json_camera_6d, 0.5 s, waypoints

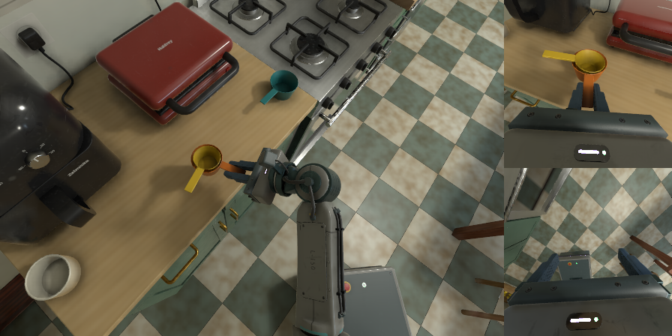R 735 -251 648, -7 36 93, 99 -6 9, 110. L -46 5 590, -80 -12 58, 39 -85 36, 17. Camera 636, 7 -36 -93
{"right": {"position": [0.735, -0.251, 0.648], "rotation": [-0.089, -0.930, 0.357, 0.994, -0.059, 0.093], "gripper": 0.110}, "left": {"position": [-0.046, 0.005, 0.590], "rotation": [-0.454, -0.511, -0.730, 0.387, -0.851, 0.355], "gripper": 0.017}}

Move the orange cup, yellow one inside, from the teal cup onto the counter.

{"right": {"position": [0.735, -0.251, 0.648], "rotation": [-0.089, -0.931, 0.355, 0.994, -0.059, 0.094], "gripper": 0.110}, "left": {"position": [-0.088, 0.067, 0.609], "rotation": [-0.452, -0.483, -0.750, 0.333, -0.871, 0.361], "gripper": 0.000}}
